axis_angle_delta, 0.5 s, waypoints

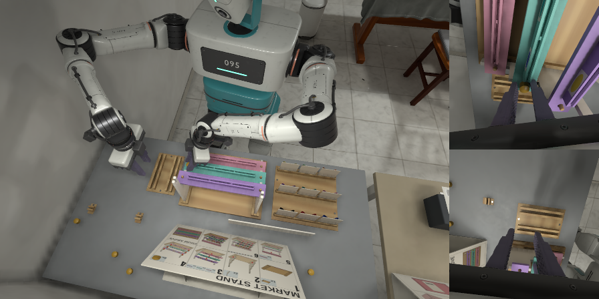R 480 -200 1009, 1 0 -100, -99 -16 -1, 40. L 388 -86 918, 19 -33 -93, 87 50 0, 25. Base. Camera 681 184 1730, -43 -18 -88, -34 94 -2

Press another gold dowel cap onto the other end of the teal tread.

right position: 0.0 0.0 0.0
left position: 0.2 0.6 6.4; rotation: 0.25 0.04 0.97 0.3; gripper: 4.2
base: 0.0 0.0 0.0
